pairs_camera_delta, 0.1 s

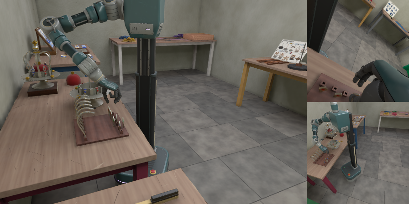R -226 -7 1107, -4 91 41, 96 -8 26, 24, tips 15 27 125, 24 67 126, 6 66 125, -10 40 66, -21 39 60. Base. Camera 1308, 3 -92 -40

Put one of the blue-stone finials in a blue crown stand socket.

position x=+14 y=+31 z=-17 rotation rx=-0.6 ry=+6.0 rz=+2.5 grip=-6 thumb thumb_x=+0 thumb_y=+4 thumb_z=+0 index index_x=+0 index_y=-5 index_z=+0 middle middle_x=+0 middle_y=-4 middle_z=+0 little little_x=+0 little_y=+0 little_z=-1 | base forward=+0 left=+0 turn_left=+0.0
